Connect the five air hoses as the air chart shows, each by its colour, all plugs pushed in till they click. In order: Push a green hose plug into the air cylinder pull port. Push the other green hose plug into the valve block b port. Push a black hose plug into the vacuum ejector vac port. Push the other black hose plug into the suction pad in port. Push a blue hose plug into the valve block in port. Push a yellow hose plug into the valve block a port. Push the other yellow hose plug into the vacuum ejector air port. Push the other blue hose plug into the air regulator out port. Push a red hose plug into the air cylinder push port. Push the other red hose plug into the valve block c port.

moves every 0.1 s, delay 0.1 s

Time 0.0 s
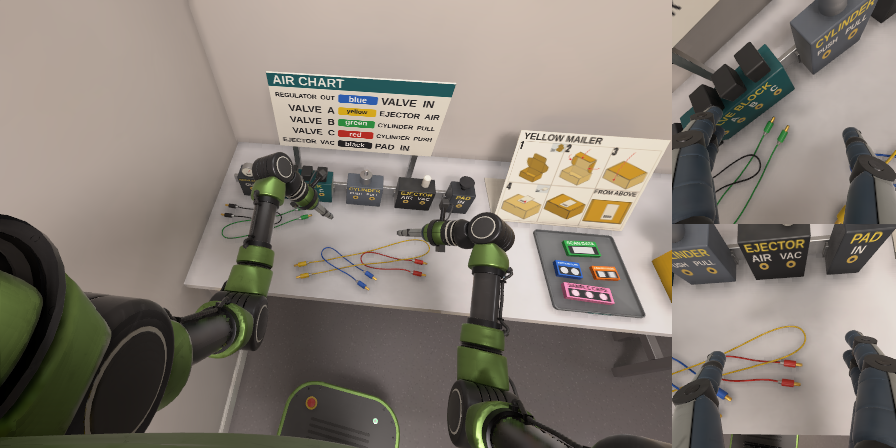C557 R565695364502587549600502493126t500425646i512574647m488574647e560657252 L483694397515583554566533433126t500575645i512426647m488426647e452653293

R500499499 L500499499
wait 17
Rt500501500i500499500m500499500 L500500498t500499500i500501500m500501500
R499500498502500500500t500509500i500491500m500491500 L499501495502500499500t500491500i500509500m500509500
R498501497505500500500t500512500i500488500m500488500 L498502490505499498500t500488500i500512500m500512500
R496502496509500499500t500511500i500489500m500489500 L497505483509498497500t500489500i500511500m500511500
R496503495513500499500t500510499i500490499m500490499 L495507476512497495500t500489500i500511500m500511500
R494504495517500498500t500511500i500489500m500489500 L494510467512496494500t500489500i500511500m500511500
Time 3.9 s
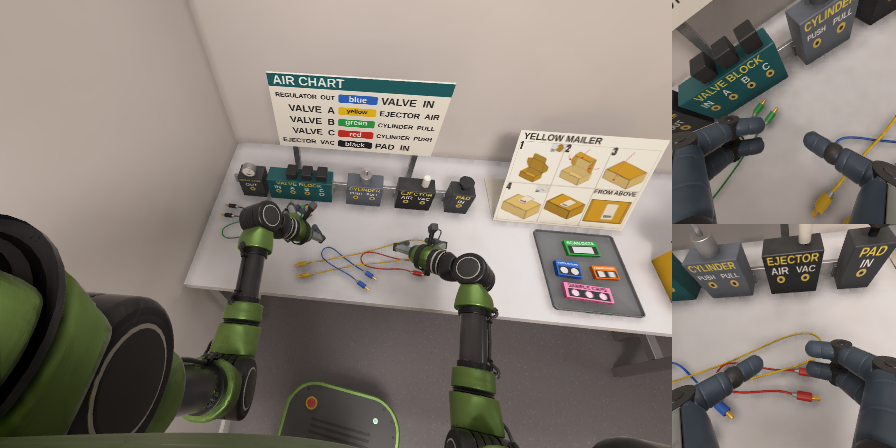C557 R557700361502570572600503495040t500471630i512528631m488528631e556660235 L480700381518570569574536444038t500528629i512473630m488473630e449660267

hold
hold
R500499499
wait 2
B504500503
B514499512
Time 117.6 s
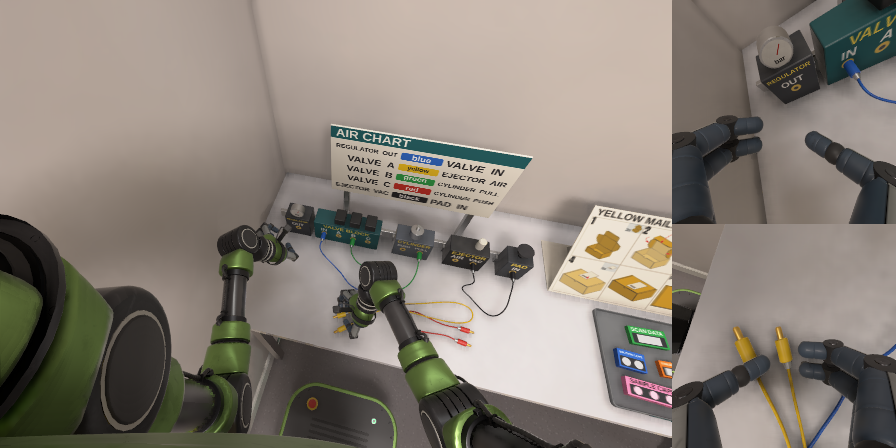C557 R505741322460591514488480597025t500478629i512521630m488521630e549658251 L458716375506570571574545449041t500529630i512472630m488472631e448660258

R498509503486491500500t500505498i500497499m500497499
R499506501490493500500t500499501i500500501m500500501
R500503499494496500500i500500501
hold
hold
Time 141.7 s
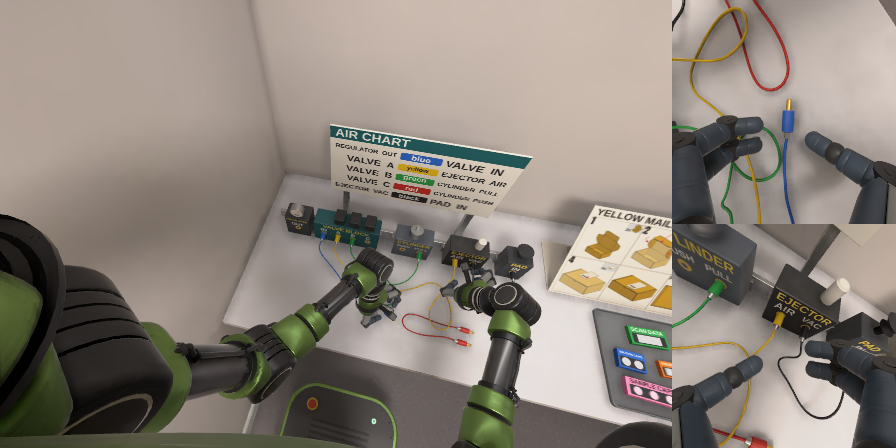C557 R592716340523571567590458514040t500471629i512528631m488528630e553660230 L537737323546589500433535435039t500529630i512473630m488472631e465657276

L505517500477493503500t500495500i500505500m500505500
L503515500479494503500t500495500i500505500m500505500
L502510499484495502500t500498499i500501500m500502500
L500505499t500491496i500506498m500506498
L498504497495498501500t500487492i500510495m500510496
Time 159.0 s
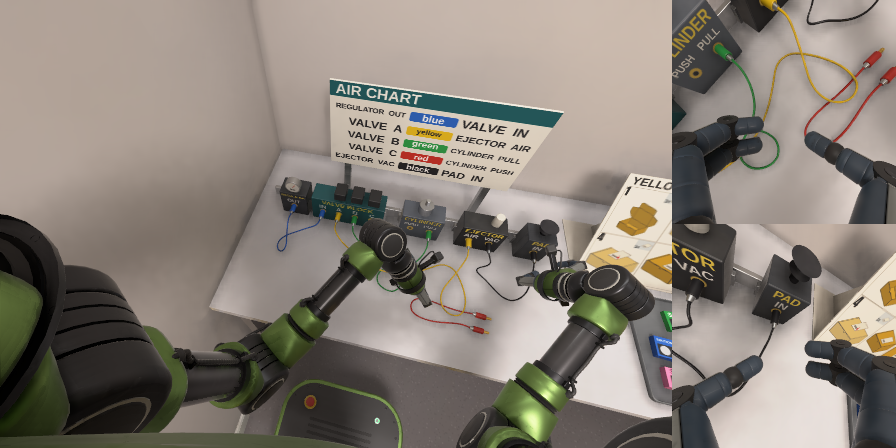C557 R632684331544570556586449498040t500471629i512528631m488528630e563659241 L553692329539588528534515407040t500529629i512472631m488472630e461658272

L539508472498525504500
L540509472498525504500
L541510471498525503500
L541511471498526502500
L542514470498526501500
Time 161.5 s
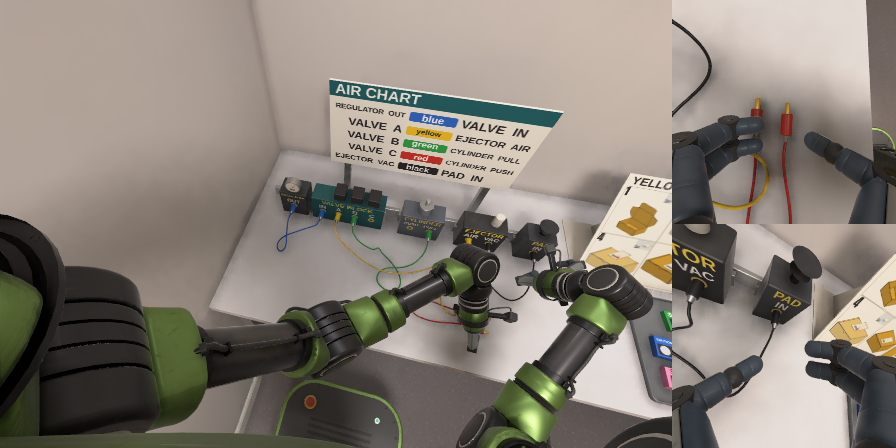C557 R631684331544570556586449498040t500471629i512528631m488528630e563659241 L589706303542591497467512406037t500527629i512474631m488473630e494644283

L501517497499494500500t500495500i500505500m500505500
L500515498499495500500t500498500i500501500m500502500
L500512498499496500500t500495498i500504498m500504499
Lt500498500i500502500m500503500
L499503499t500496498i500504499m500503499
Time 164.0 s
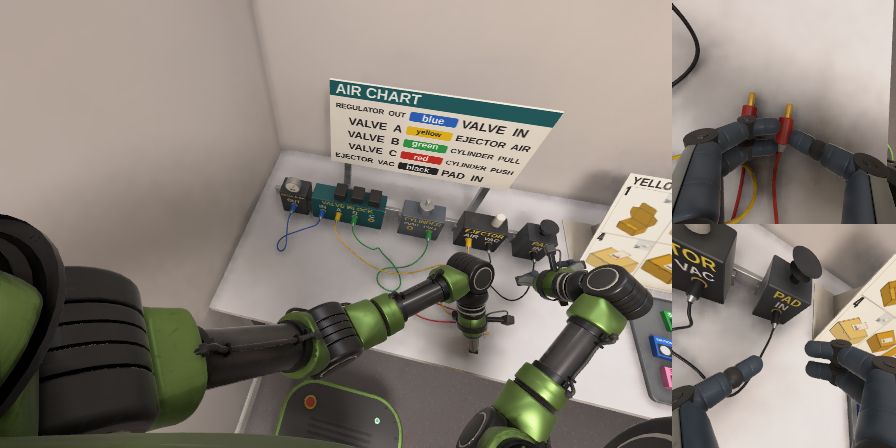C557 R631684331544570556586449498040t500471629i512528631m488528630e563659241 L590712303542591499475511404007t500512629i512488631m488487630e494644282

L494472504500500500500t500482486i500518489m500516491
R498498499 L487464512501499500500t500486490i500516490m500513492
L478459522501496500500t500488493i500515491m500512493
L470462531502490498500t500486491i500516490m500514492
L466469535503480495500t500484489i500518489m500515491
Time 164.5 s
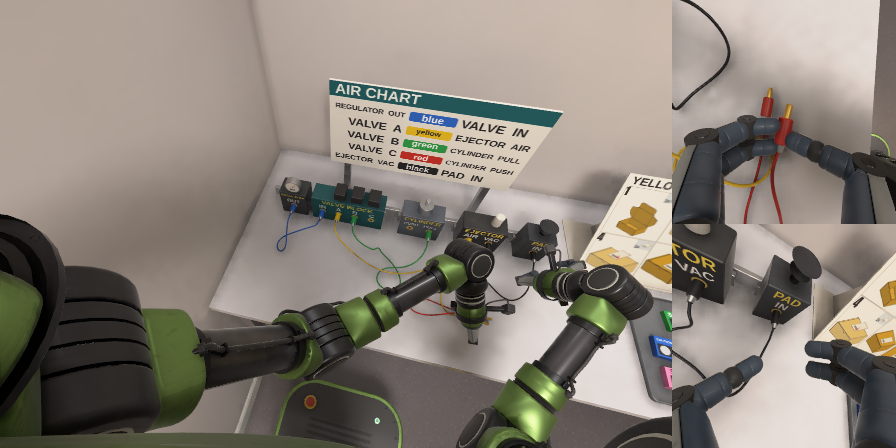C557 R631684331544570556586449498040t500471629i512528631m488528630e563659241 L585701307542591501477511403005t500510626i512488632m488487630e491646282

L464478536504471492500t500482487i500519487m500517490
R499499499 L464485535504465490500
L464489534502463488500
L465493534499462487500
L466495535497461487500
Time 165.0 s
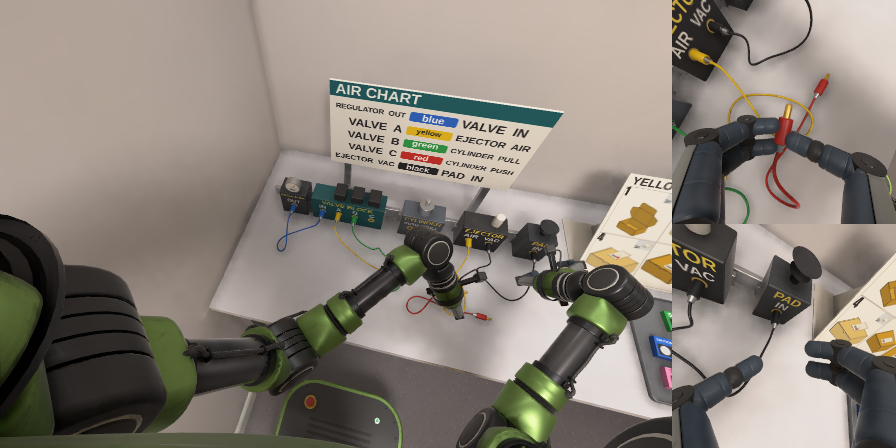C557 R631684331544570556586449498040t500471629i512528631m488528630e563659241 L573693322547585522519515403005t500510626i512488632m488487631e475654278

L467497536495461487500
L468499537494461488500
L469500537493461490500
L470502538494461492500
L472505539495460494500
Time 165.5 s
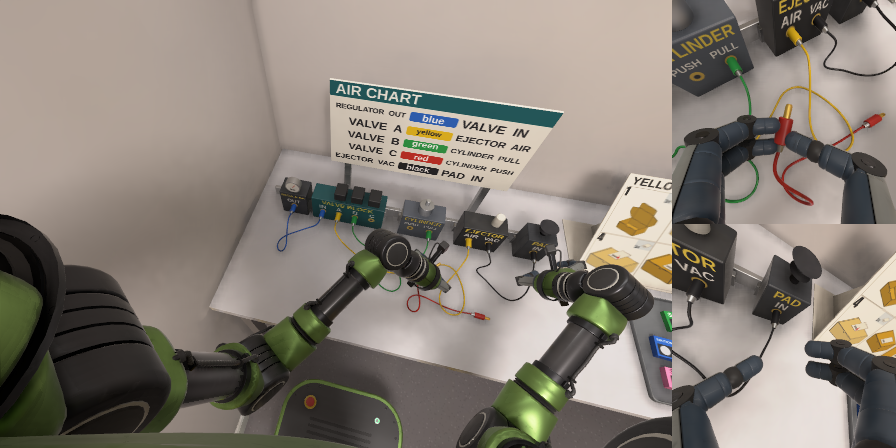C557 R632684331544570556586449498040t500471629i512528631m488528630e563659241 L560693337543581540567501426005t500510626i512488632m488487631e461658271

L475508540498460496500
L479513542501460497500
L485516541504462498500
L492519538506468499500
L498518531506476499500
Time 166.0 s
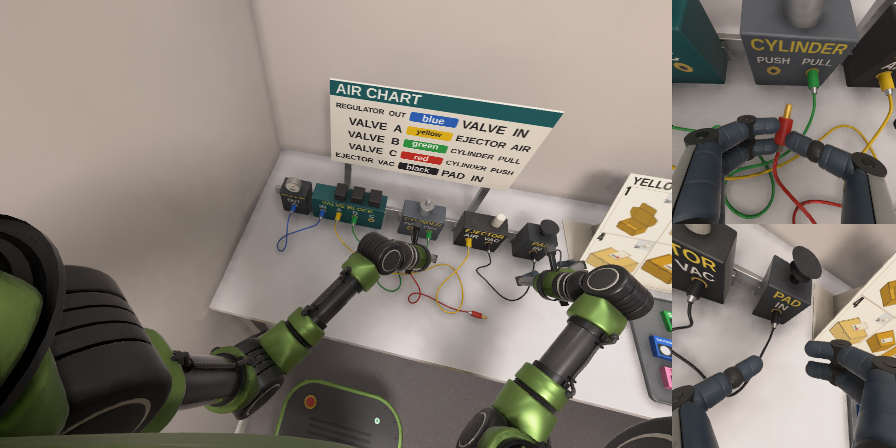C557 R632684331544570556586449498040t500471629i512528631m488528630e563659241 L552697353523581554594496466005t500510626i512488632m488487631e459659270

L501515524
L502511516503493500500
Lt500483488i500519488m500516490
L500503504t500486491i500516490m500513492
Lt500488492i500515491m500512493
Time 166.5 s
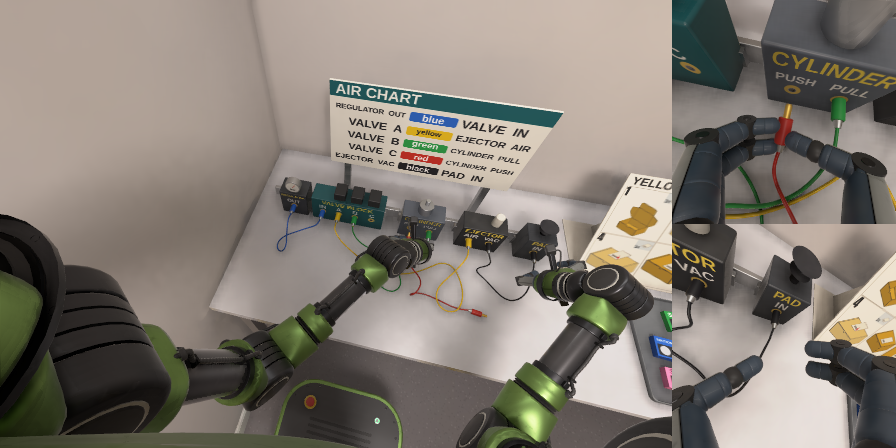C557 R632684331544570556586449498040t500471629i512528631m488528630e563659240 L552703362511578562599497487005t500510626i512488632m488487631e463658273

hold
hold
L500499501492500501500
L501498504484500503500
L501497506478500504500
L502496507476500505500
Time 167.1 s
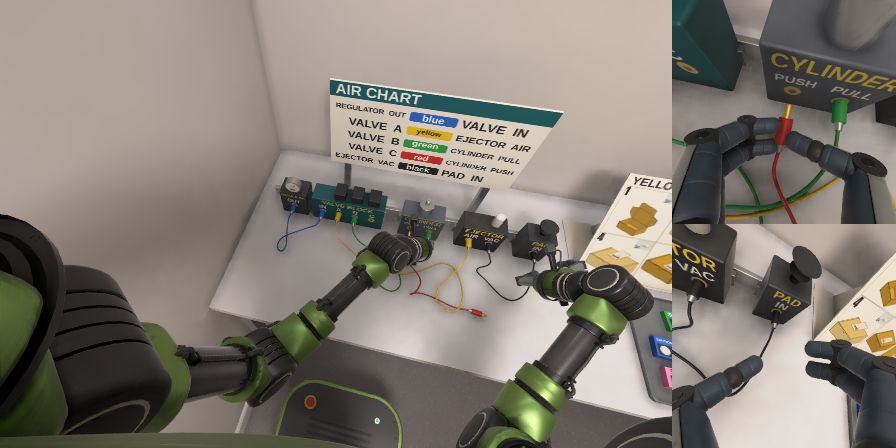C557 R632684331544570556586449498040t500471629i512528631m488528630e563659241 L552703363510580560599497487005t500510626i512488632m488487631e465657275

L501497508478500505500
L501497508482500504500
L501497507
L501498506494500501500
L500498505
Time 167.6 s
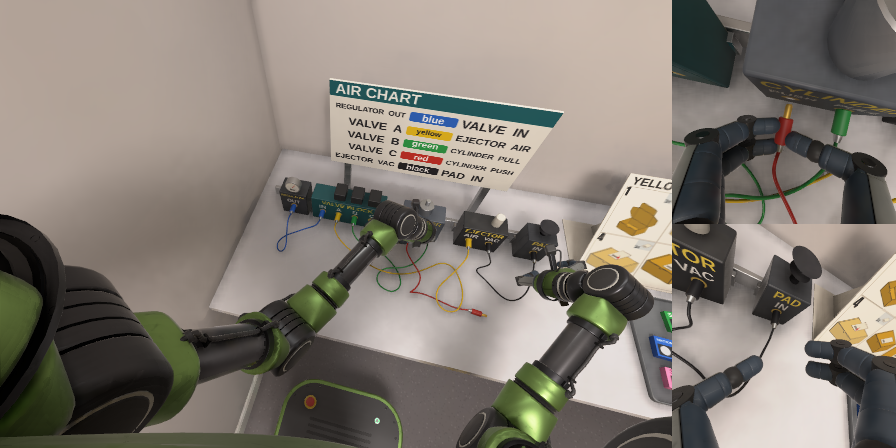C557 R631684331544570556586449498040t500471629i512528631m488528630e563659240 L553703366504594534599500487005t500510626i512488632m488487631e473652286

L500499504
L500500503
L500501503
Lt500486491i500517490m500514492
L500500504t500484488i500518488m500515490
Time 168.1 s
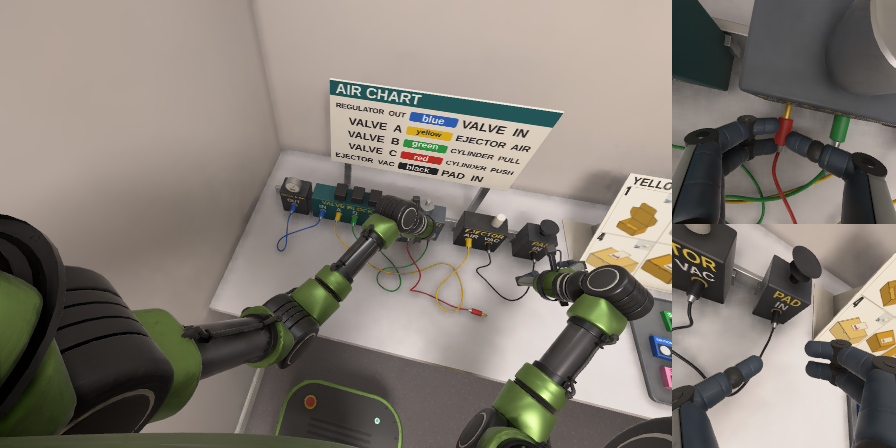C557 R632684331544570556586449497040t500471629i512528631m488528630e563659241 L553703367504595531599500488005t500510626i512488632m488487631e475651289

Lt500482487i500520487m500517489
hold
hold
L499499500
L498499497
L498500496
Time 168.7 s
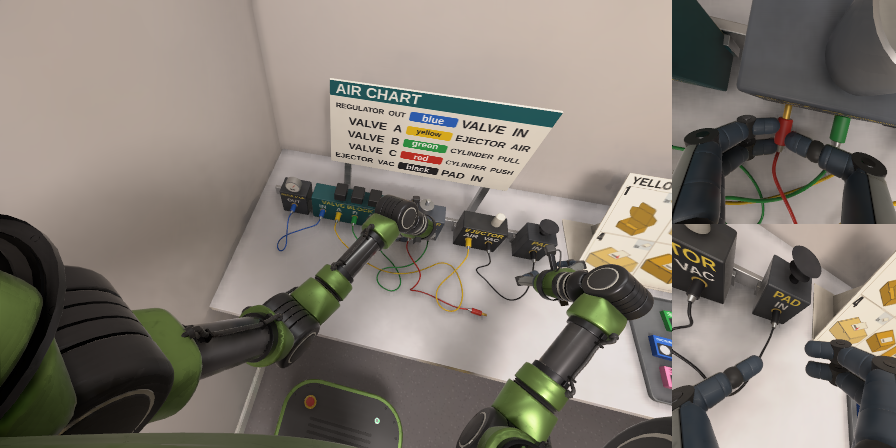C557 R632684332544570556586449497040t500471629i512528631m488528630e563659241 L553703368504595532599500487005t500509626i512487632m488487631e475651289

hold
Lt500485490i500517489m500515491
L499499499t500488493i500515491m500512493
L499499501
L500500503
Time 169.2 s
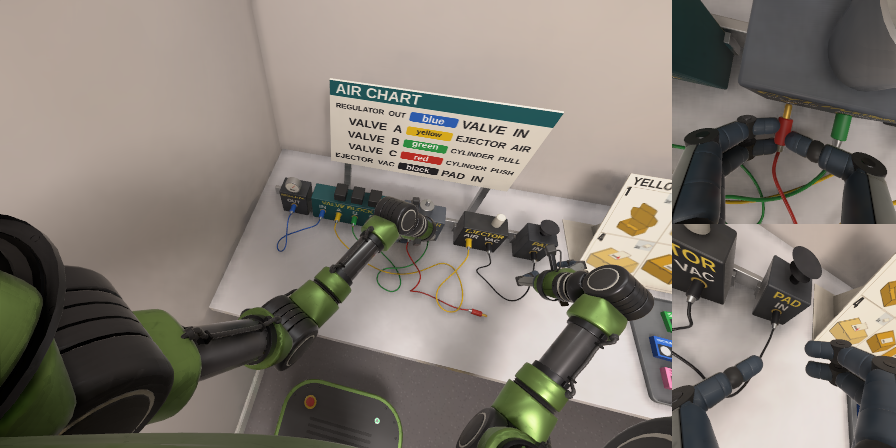C557 R632684331544570556586449498040t500471629i512528631m488528630e563659240 L553703366504595532599500488005t500510626i512488632m488487631e474652288

L500501503
L500501503
L500500502
L499500502
L499500502
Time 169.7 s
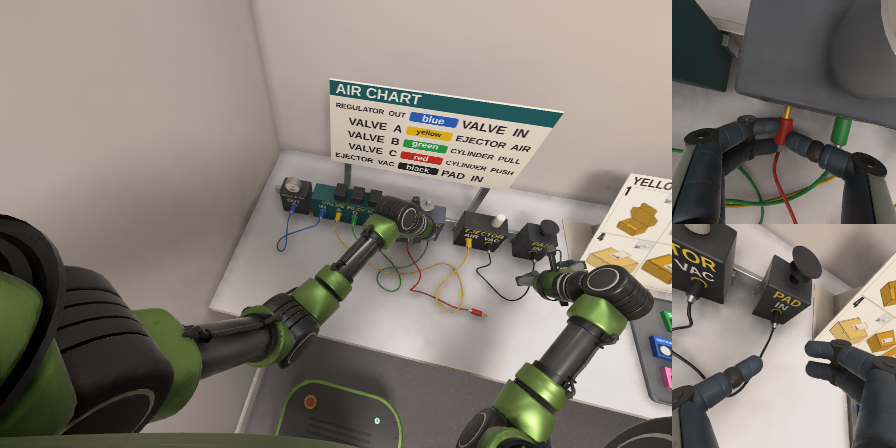C557 R632684331544570556586449498040t500471629i512528631m488528630e563659240 L553703367504595532599500488005t500510626i512488632m488487631e475651289

Lt500487491i500516490m500513492
Lt500485490i500517489m500515491
Lt500483487i500519487m500516489
Lt500482487i500520487m500517489
hold
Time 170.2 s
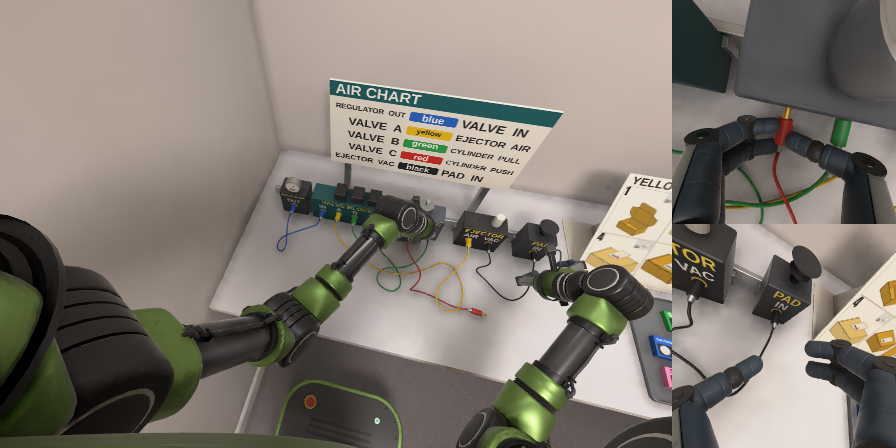C557 R632684331544570556586449498040t500471629i512528631m488528630e563659241 L554704368504595532599500487005t500509626i512488632m488487631e475651289

hold
L499499503
L500498505
L500497507
L500497509
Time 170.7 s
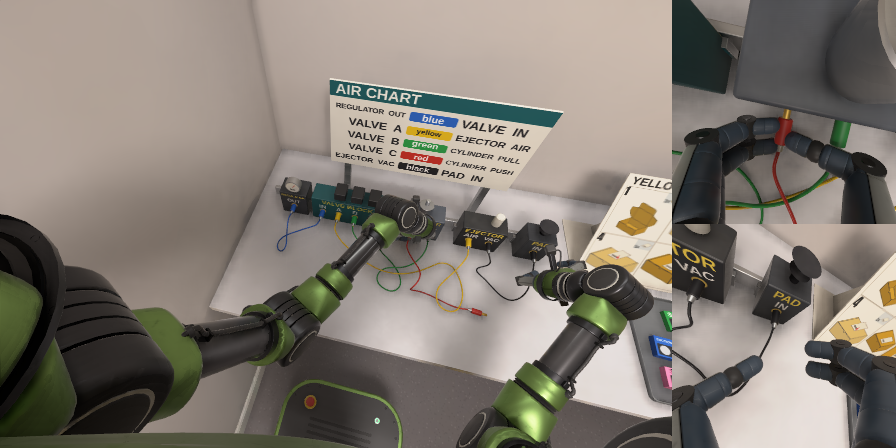C557 R632684331544570556586449497040t500471629i512528631m488528630e563659241 L554704369504595532599500487005t500509626i512487632m488487631e475651290

L500497511
L500496513
L501496515501500499500
L501496516
L501496515
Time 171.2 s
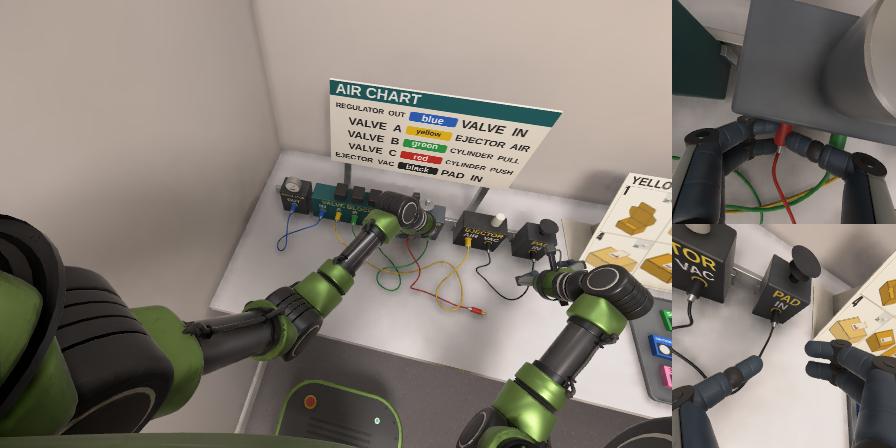C557 R632684332544570556586449497040t500471629i512528631m488528630e563659242 L554703372504595531599500487005t500509626i512488632m488487631e476650292

hold
hold
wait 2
L500498506t500485489i500517488m500514490
L499499500t500498497i500505494m500503496
L499497498t500514502i500490497m500490499
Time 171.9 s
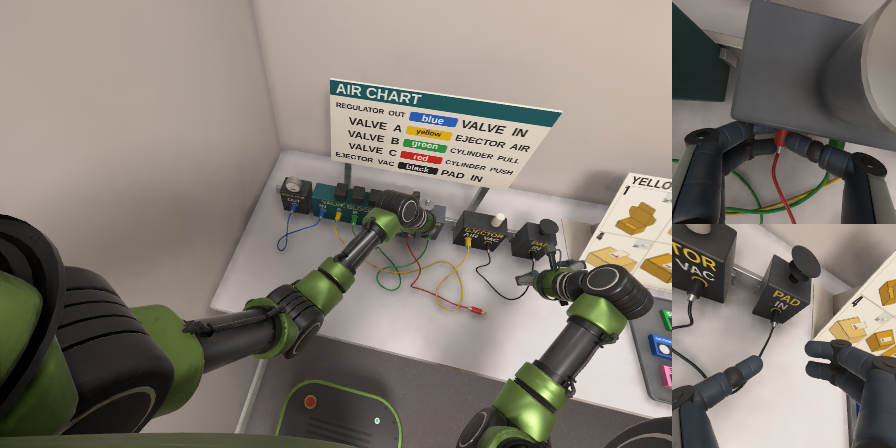C557 R632684332544570556586449497040t500471629i512528631m488528630e563659242 L554703372504595531599500487005t500509626i512487632m488487631e477649293

L499493496t500520503i500485498m500485500
L498486490501504499500t500522504i500483500m500484501
L498480483502510497500t500512502i500489501
L502475473505519493500t500503501i500496500m500496500
L506474464508528491500
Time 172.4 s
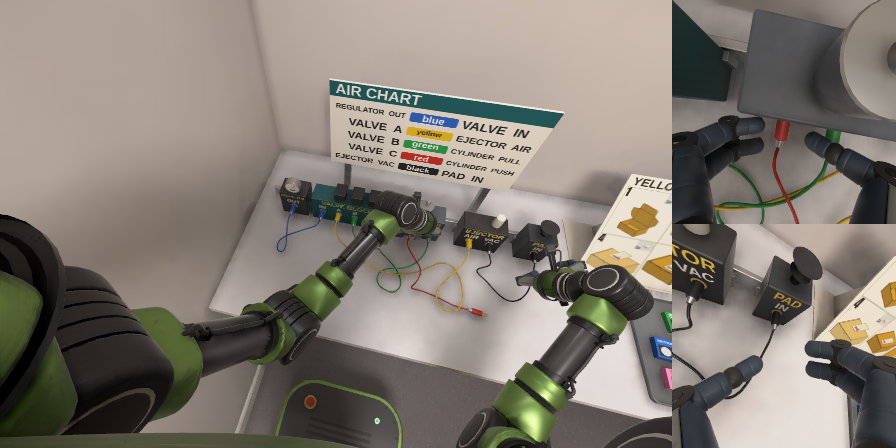C557 R631684331544570556586449498040t500471629i512528631m488528630e563659240 L554700368507594533599499484041t500530629i512472630m488472630e475651289

L512477459511534490500m500501500
L517482456513538491500
L522488456514539493500
L526492456515539495500
L528494457515539499500
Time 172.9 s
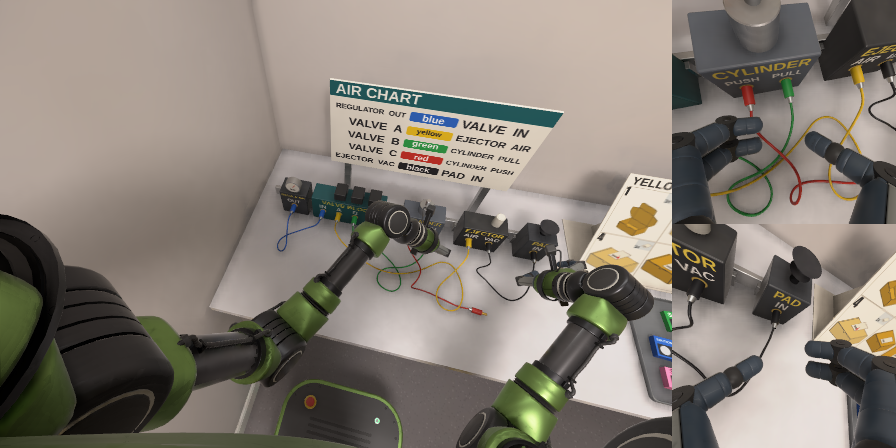C557 R632684331544570556586449498040t500471629i512528631m488528630e563659241 L560692354533587537582494443040t500529629i512472630m488472630e468655281

L530497458515540502500
L531499458515540505500
L532503458514540507500
L532508459512540508500
L533511459511540509500
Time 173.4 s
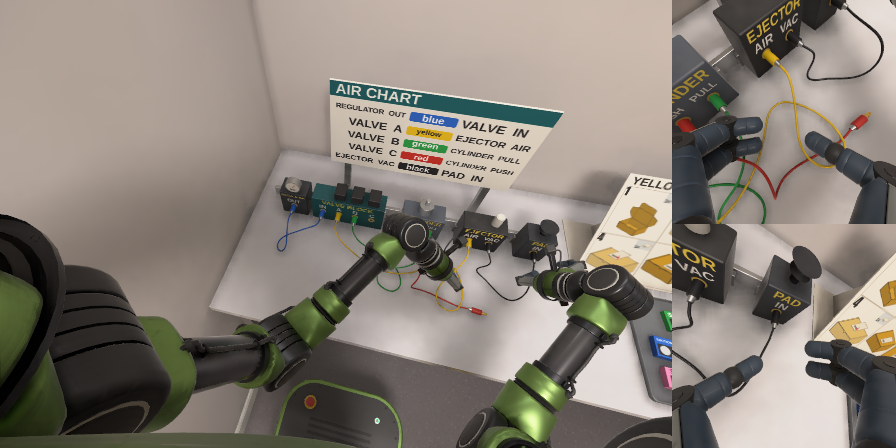C557 R632684331544570556586449498040t500471629i512528631m488528630e563659241 L572691337549581532540511409040t500529629i512472630m488472630e472655280

L532517459510540509500
L531522460509539509500
L527525463508536507500
L523526467506531504500
L517524474504521502500
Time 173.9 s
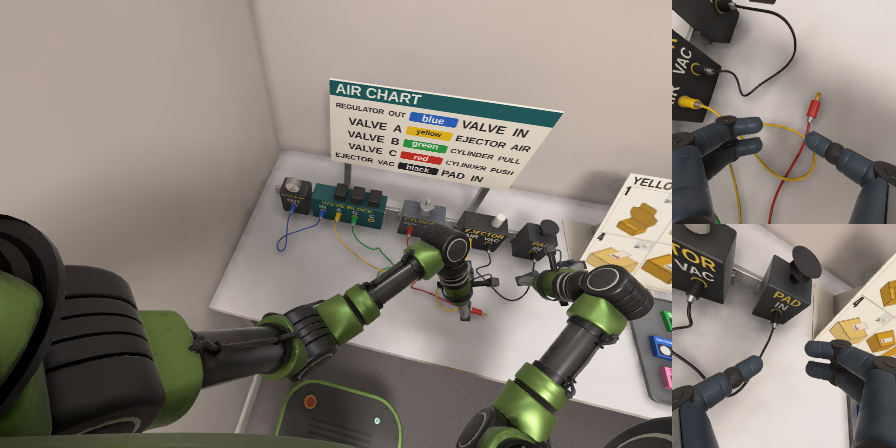C557 R631684331544570556586449497040t500471629i512528631m488528630e563659241 L585698321553583516487526404040t500529629i512472630m488472630e484649283

L512520481502512501500
L506513488
hold
L500502497
hold
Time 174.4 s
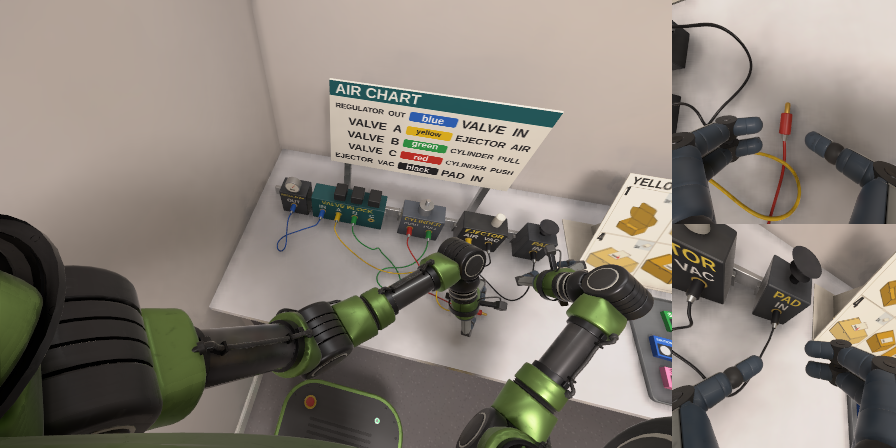C557 R631684331544570556586449498040t500471629i512528631m488528630e563659241 L590706314554584509469529410040t500529629i512472630m488472630e490646283

hold
L502505500497499503500t500496500i500504500m500504500
L504510502493498506500t500495500m500505500
L505514503490497508500t500495500i500504500
L505515503489497509500t500495500i500504500m500505500
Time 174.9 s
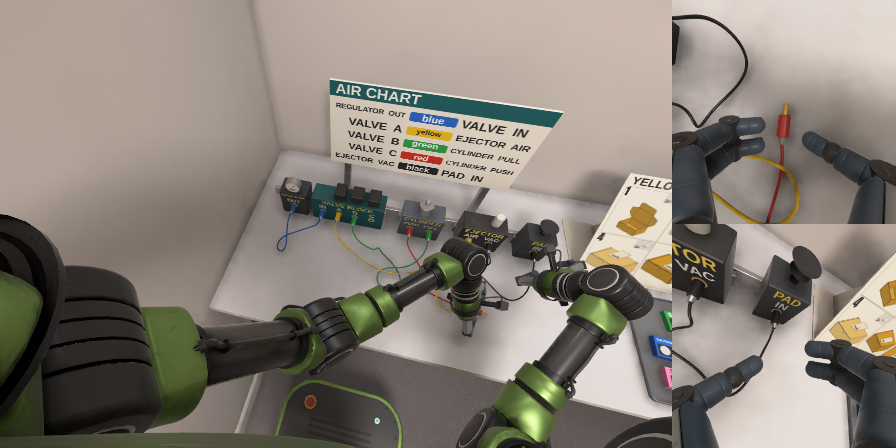C557 R631684331544570556586449498040t500471629i512528631m488528630e563659241 L591708314550586506469525408034t500525629i512475630m488475630e492645284

L503514502490497508500t500496500i500504500m500505500
L501510501492498506500i500504500
L499506500495499504500t500498499i500501500m500501500
Lt500494498i500504499m500504499
Lt500491496i500506498m500506498
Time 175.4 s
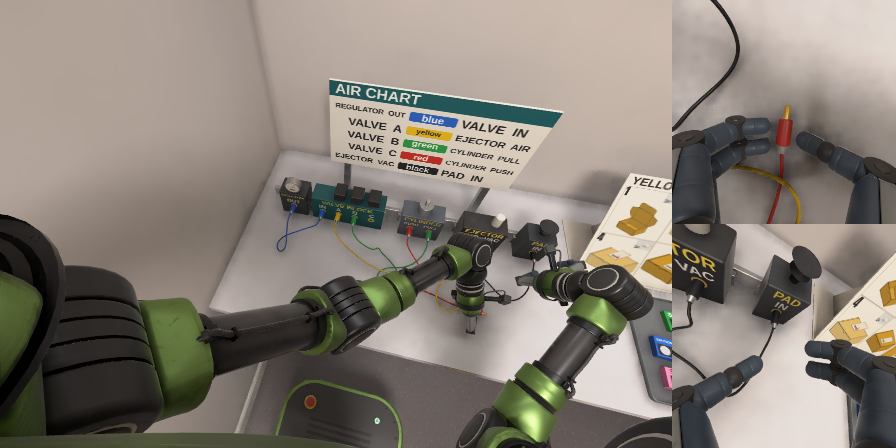C557 R631684331544570556586449497040t500471629i512528631m488528630e563659241 L592712315542591497470511405024t500520628i512479630m488480630e501636291

Lt500494498i500505499m500504499
Lt500504502i500499501m500498502
Lm500496503
Lm500495503
Lt500498502i500503501m500501503
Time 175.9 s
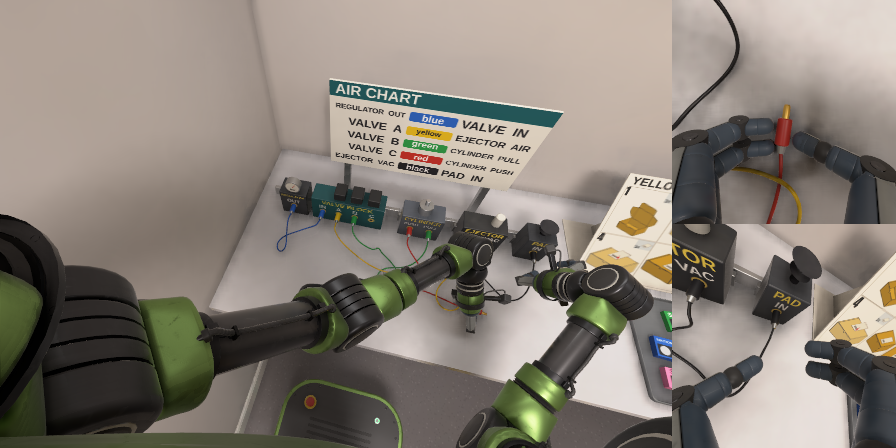C557 R631684331544570556586449498040t500471629i512528631m488528630e563659241 L592713315542591497470510405018t500517628i512481630m488483629e502635291

Lm500503502
Li500505500
Lt500496501i500505500m500504501
Lt500496501i500505500m500504501
Lt500496501i500505500m500504501
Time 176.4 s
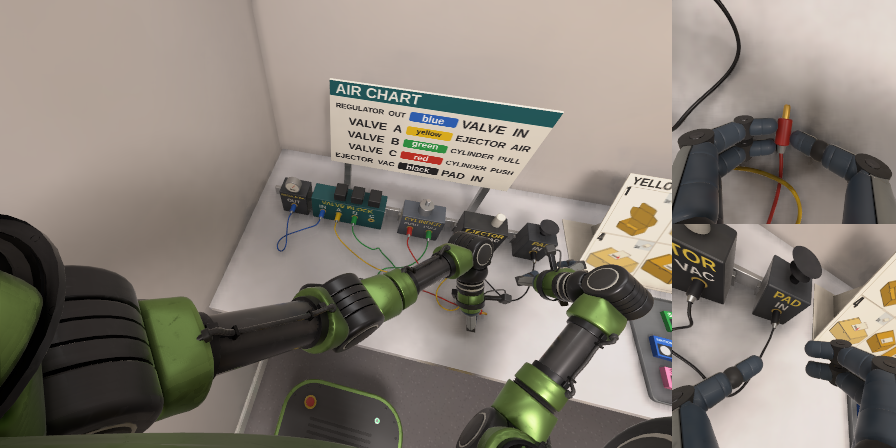C557 R631684331544570556586449498040t500471629i512528631m488528630e563659241 L592712315542591497470511405011t500514629i512486631m488486630e502635291

Lt500500499i500501500m500499501
Lt500492495i500507496m500505498
L498502498t500485488i500513492m500511494
L497497498t500480483i500517488m500516491
L496491496499500499500t500482486
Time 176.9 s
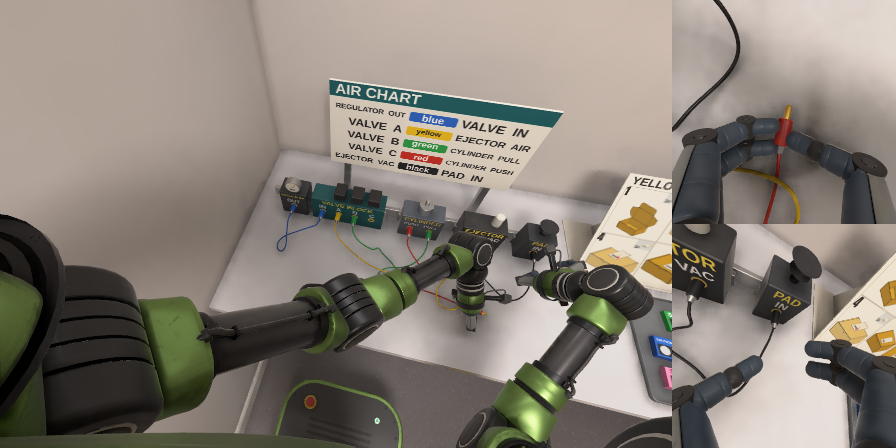C557 R631684331544570556586449498040t500471629i512528631m488528630e563659241 L592712315542591497470511405006t500510627i512487631m488486629e502635291

L491482491496501497500m500517491
L484474486492502494500t500486491i500516491m500514493
L472471479486500491500t500489493i500513492m500512494
L460472473481498488500t500487492i500515491m500513493
L449475474478493486500t500485489i500516489m500515491
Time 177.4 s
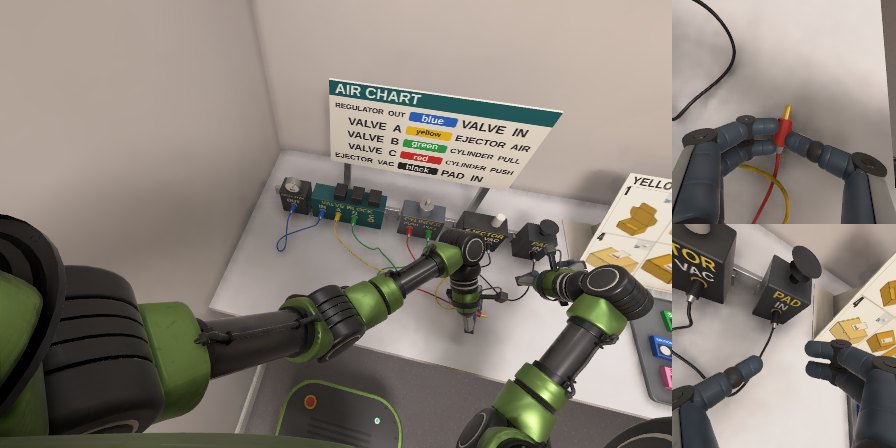C557 R631684331544570556586449498040t500471629i512528631m488528630e563659240 L587705310547588488470503405005t500509626i512487631m488487630e495642289

L440478479478487486500t500483487i500518488m500517490
L435481490479481487500
L433483502481477489500
L435485514484473492500t500483488
L438487524487470495500
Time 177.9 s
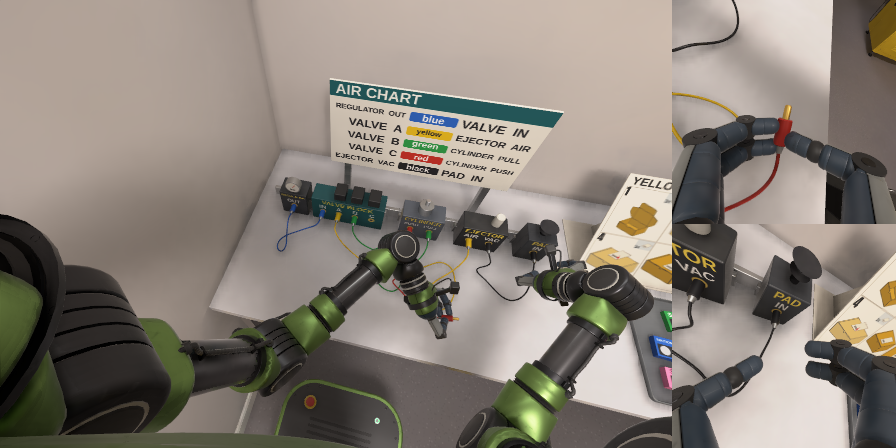C557 R632684331544570556586449498040t500471629i512528631m488528630e563659241 L564697306564573478489480403005t500509626i512487631m488487630e469656278

L443489532490467499500
L447490537493465501500
L453492540496464504500
L457493543498463506500
L461495546500462508500
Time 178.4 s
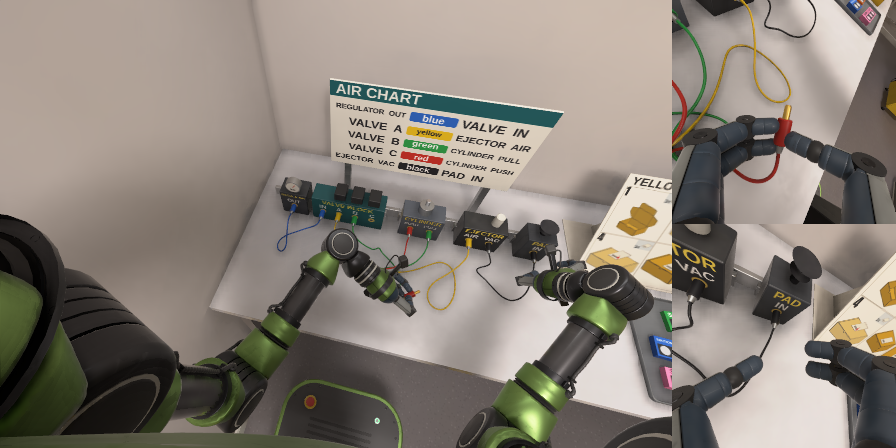C557 R632684331544570556586449498040t500471629i512528631m488528630e563659241 L544693320570572501532469410005t500509626i512487631m488487630e452660265

L463496548501462510500
L466498550502463511500
L469500551503463511500
L472502553504463511500
L475505555505463511500
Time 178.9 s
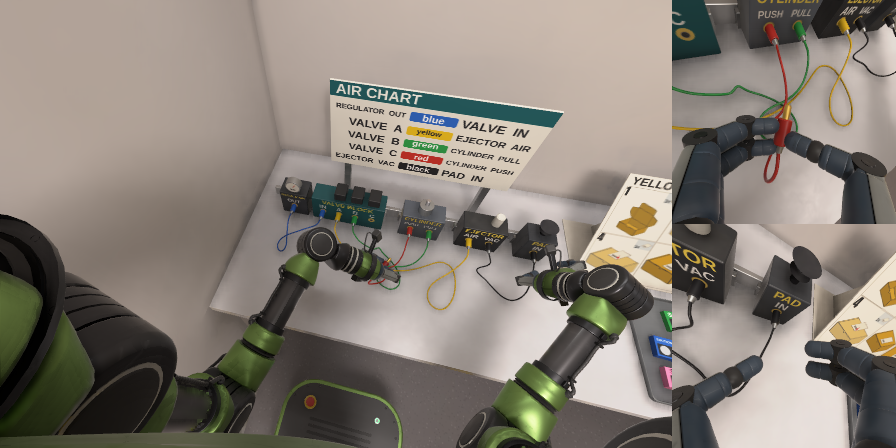C557 R632684331544570556586449498040t500471629i512528631m488528630e563659241 L530693340550580532575478438005t500509626i512487631m488487630e447660258

L480510556507464510500
L485516556509466509500
L492520551510471507500
L498521543510477506500
L502519532508485504500
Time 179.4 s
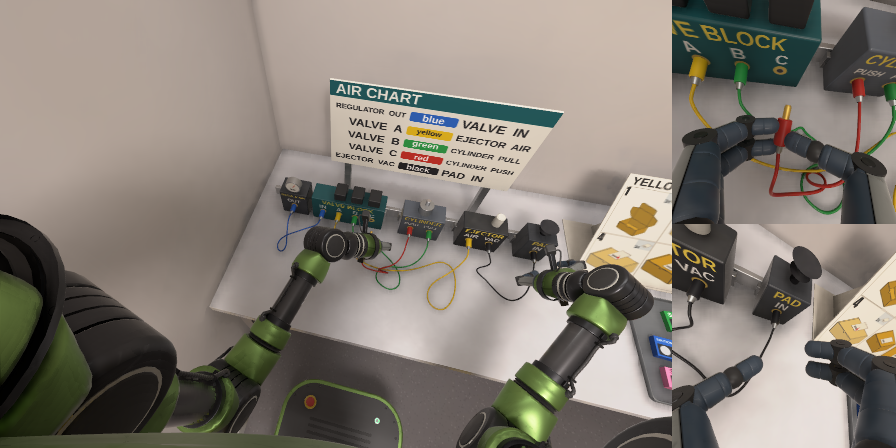C557 R632684331544570556586449498040t500471629i512528631m488528630e563659241 L523698362520581556597492476005t500509626i512487631m488487630e449660261

L503514522506491503500
L502509513
Lt500484489i500517489m500515491
Lt500487492i500514491m500513493
Lt500488493i500513492m500512494
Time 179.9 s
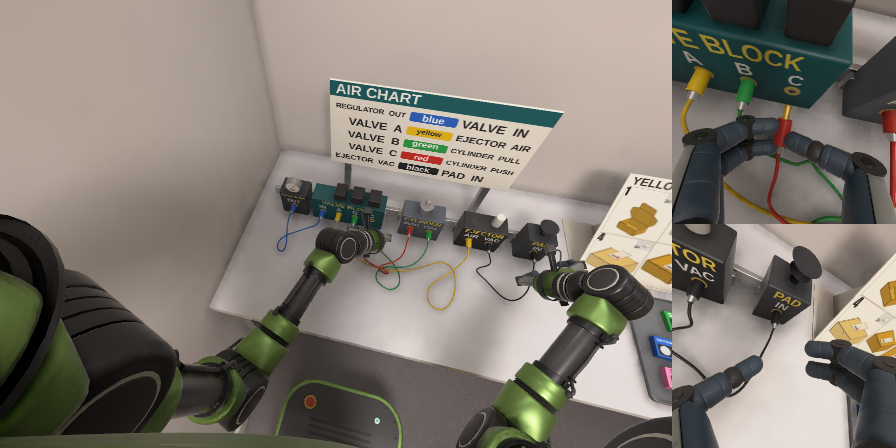C557 R632684331544570556586449498040t500471629i512528631m488528630e563659241 L524703370511577562599497487005t500509626i512487631m488487630e452660266

hold
hold
hold
L501499502492500501500
L501499504484501503500
L502497506477501505500
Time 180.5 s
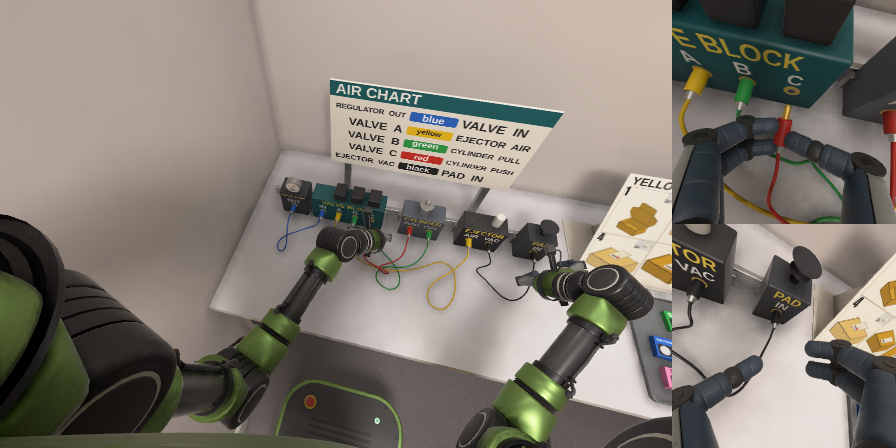C557 R632684331544570556586449498040t500471629i512528631m488528630e563659241 L524703371511580560599497487005t500509626i512487632m488487630e452660267

L502497507475501505500t500487492i500514491m500513493
L502496508478500505500t500485490i500516490m500514492
L501497507482500504500t500486490
L500498507488500503500t500488492i500514491m500513493
L500498506t500488493m500512494
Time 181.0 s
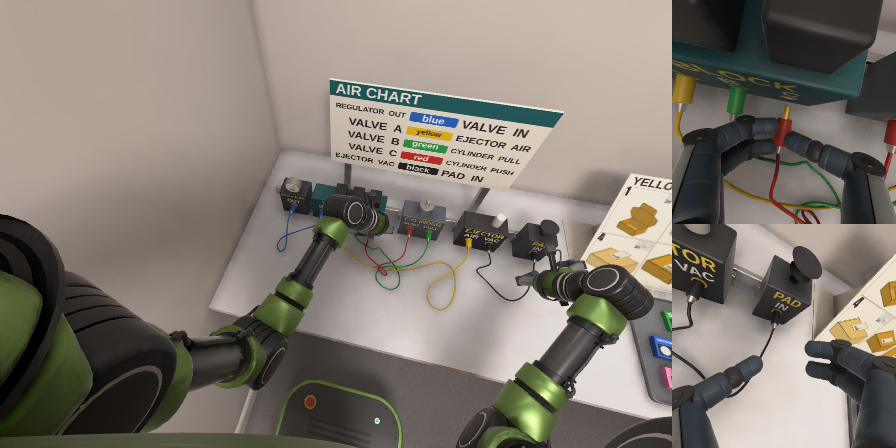C557 R632684331544570556586449498040t500471629i512528631m488528630e563659240 L525703373505594535599499486005t500509626i512487632m488487630e460657280

L501499505i500514492
L501500504
L501500503
L500501503
hold
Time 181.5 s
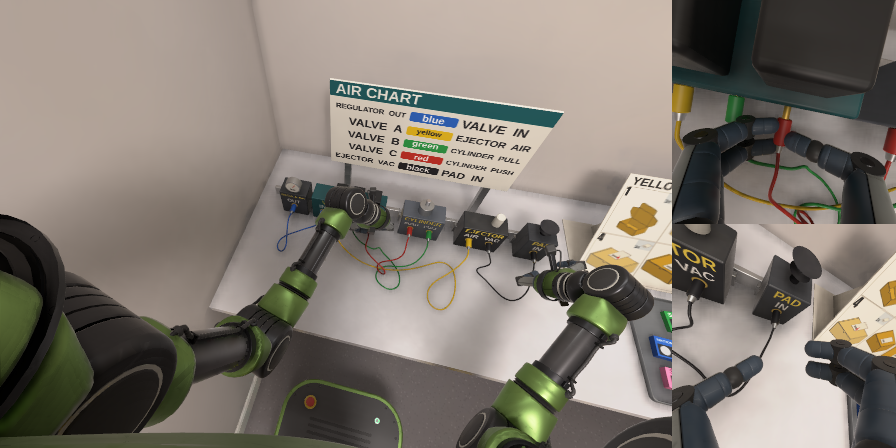C557 R632684331544570556586449498040t500471629i512528631m488528630e563659240 L525703375504595531599500486005t500509626i512487632m488486631e462655285

L500500502
Lt500486491i500516490m500514492
Lt500484489i500518489m500516491
Lt500483487i500519487m500518489
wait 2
L500499503
L501499505
L501498507
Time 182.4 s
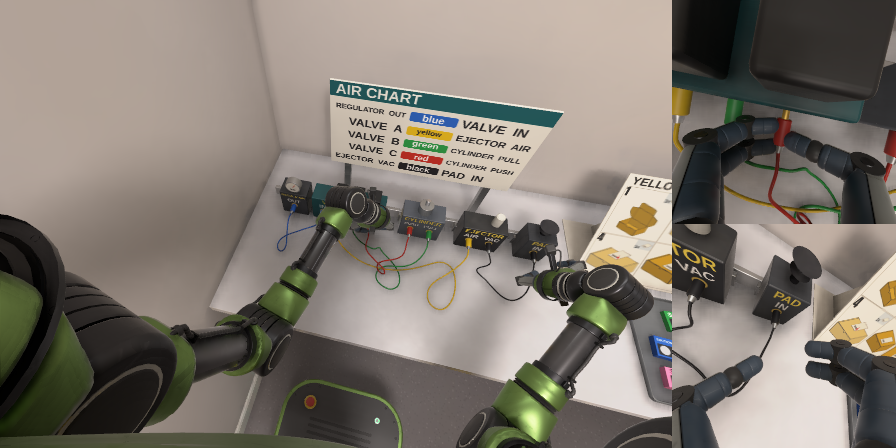C557 R632684331544570556586449498040t500471629i512528631m488528630e563659241 L526703375504595531599500486005t500509626i512487632m488486631e463655286

L501498509501500500500
L501498510
L502497512
L502496514
L502496516
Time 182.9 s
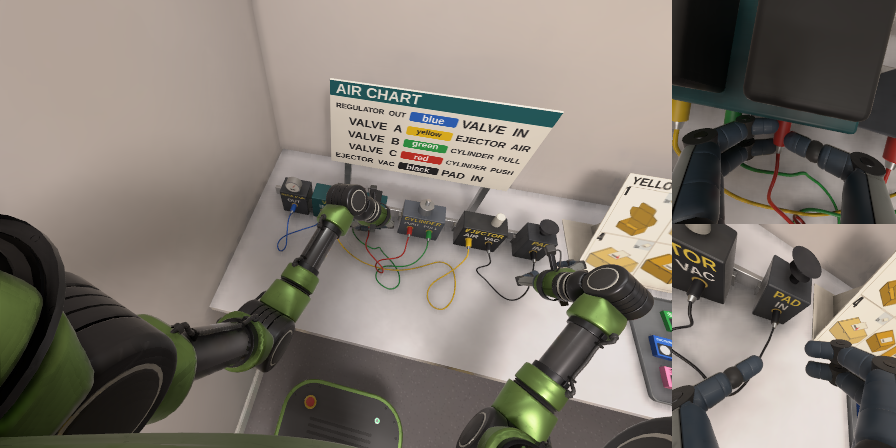C557 R632684332544570556586449497040t500471629i512528631m488528630e563659241 L526703377504595531599500486005t500508626i512486632m488486631e464654288

L502496514
hold
hold
hold
hold
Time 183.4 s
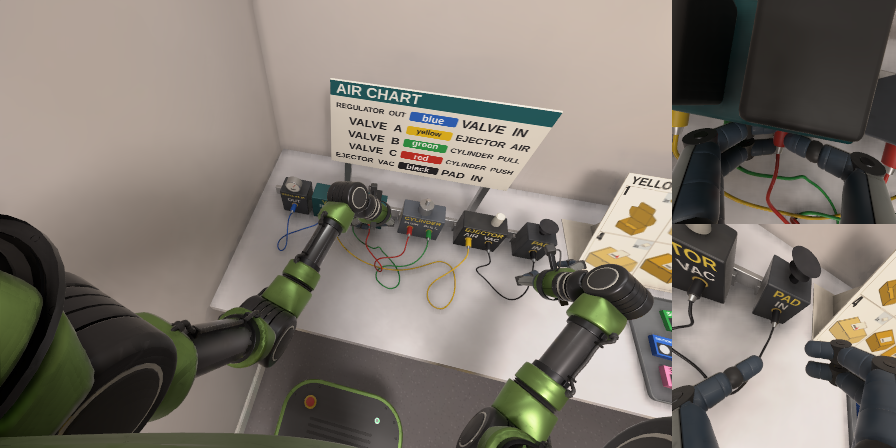C557 R632684332544570556586449497040t500471629i512528631m488528630e564659242 L527703379504595530599500486005t500508626i512486632m488486630e465654290

L500498506t500486492i500516491m500515493
L500499500t500502506i500501503m500500505
L500497498t500524516i500479512m500482512
L499494496t500534516i500471512m500473513
L497489492501502498500t500534512i500467511m500471510
L494481485504504496500t500520504i500472504m500482504
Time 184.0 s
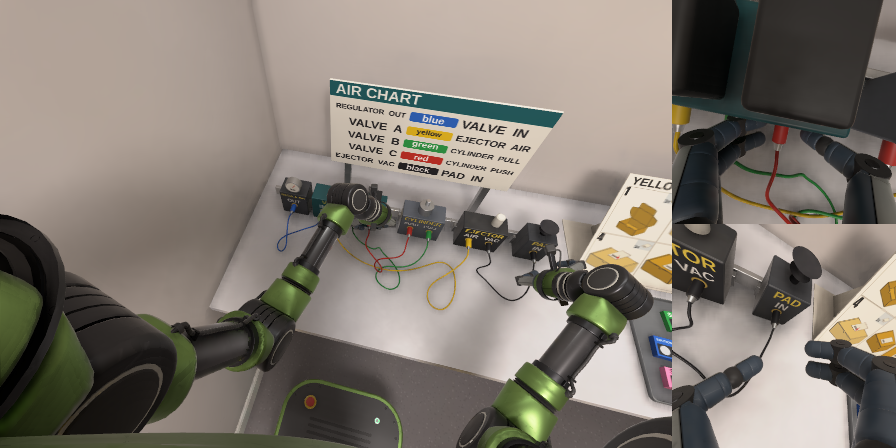C557 R632684332544570556586449498040t500471629i512528631m488528630e563659241 L527702378504595531599500487035t500526640i512475641m488473641e464654288

L488475471507508493500t500507501i500479501
L482471459511511491500t500501501i500484500m500499500
L478472452514514489500
L477475448515515488500i500504500
L476479446516515488500i500510500
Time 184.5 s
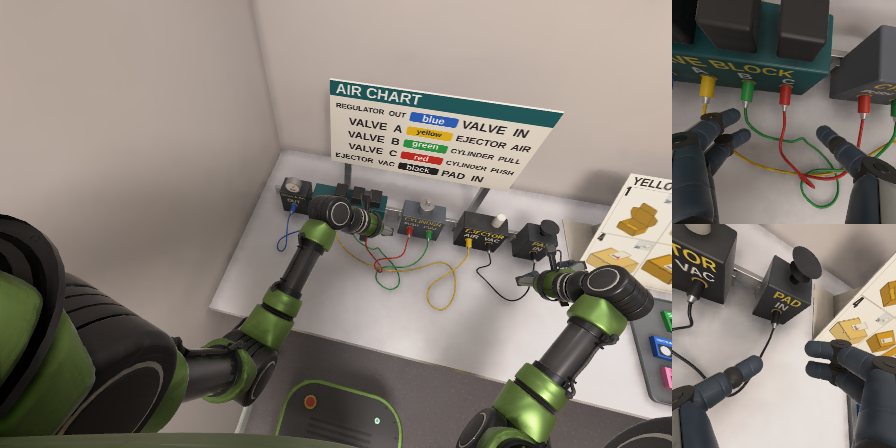C557 R632684331544570556586449498040t500471629i512528631m488528630e563659240 L523693367516590540597493476077t500544644i512445646m488456645e456658274

L476482446516514489500i500511500
L476485449516512490500
L478487453514510492500
L482490461511507494500
L486493470
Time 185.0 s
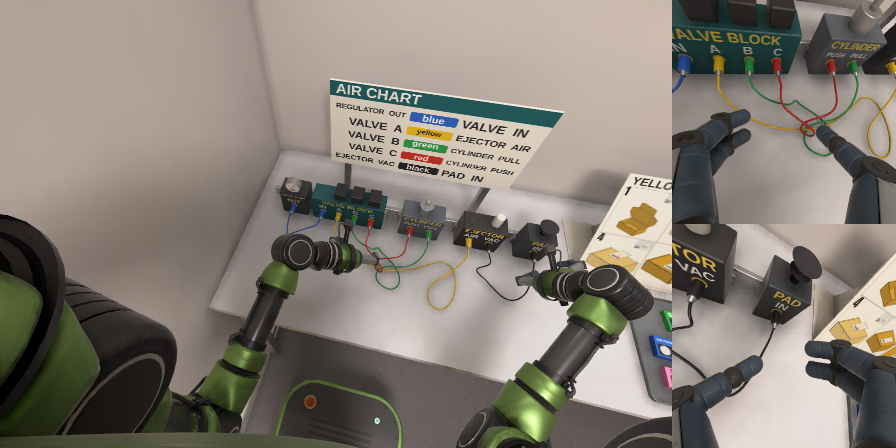C557 R632684331544570556586449498040t500471629i512528631m488528630e563659241 L514686348537577552589487457071t500544645i512456646m488456645e443659248

L491496482503502498500
hold
L498499496
hold
hold
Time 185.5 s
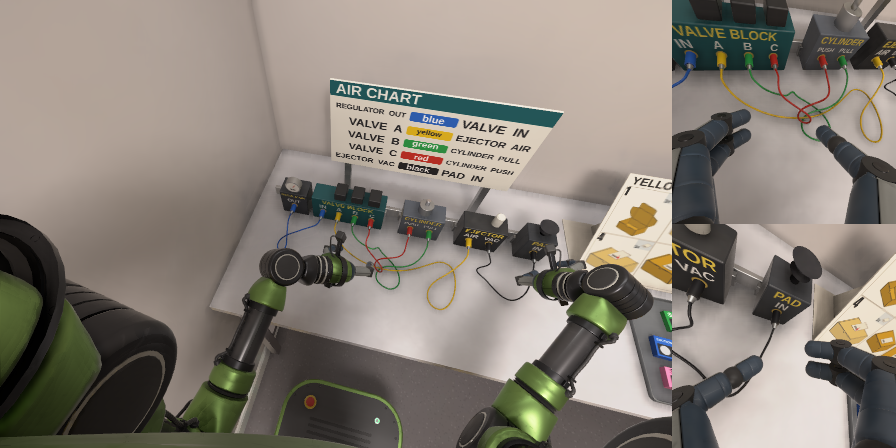C557 R632684331544570556586449498040t500471629i512528631m488528630e563659241 L511685341541572555587486453071t500544645i512456646m488456645e439657239

hold
hold
hold
hold
L500500499
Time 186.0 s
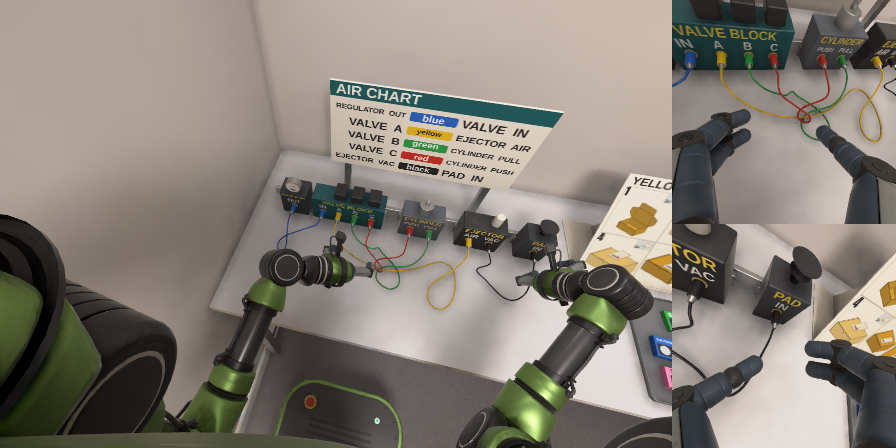C557 R632684331544570556586449498040t500471629i512528631m488528630e563659241 L511685341541572555587486453071t500544645i512456646m488456645e439657239

hold
hold
hold
